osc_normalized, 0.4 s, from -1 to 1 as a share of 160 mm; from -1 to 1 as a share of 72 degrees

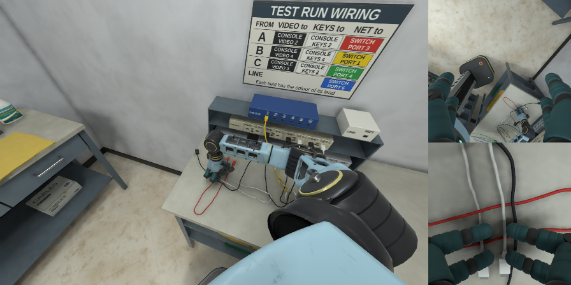R 430 -320 8, -10 -2 -99, -17 98 0, 13, tips 19 -15 108, 19 15 108, -19 14 108, -19 -14 108. L 501 277 574, 0 0 -100, 91 -43 0, 112, tips 19 66 131, 19 -66 131, -19 -66 131, -19 66 131. Base. Head -38 45. Camera 118 -51 647, 56 -44 -71, -62 -79 0

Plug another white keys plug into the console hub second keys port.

[-0.012, 0.009, -0.061, 0.000, 0.000, 0.000, 0.55, 0.000, -0.053, 0.019, 0.000, 0.068, 0.023, 0.000, 0.068, 0.023, 0.000, -0.068, 0.023, -0.002, -0.001, 0.001, 0.000, 0.000, 0.000, -1.00, 0.000, 0.000, 0.000, 0.000, 0.000, 0.000, 0.000, 0.000, 0.000, 0.000, 0.000, 0.000, 0.000, 0.000, 0.000, 0.000, 0.000]
